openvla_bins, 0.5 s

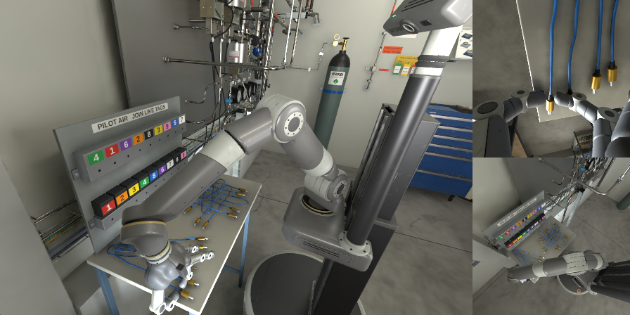R -159 378 602, 14 84 52, 44 -53 73, 13, tips 0 -21 158, 30 125 157, 0 15 160, -30 125 157. Camera 1353, 6 -89 -45

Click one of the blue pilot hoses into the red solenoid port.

128 128 128 128 128 128 0 128 133 128 128 128 128 128 123 128 128 128 128
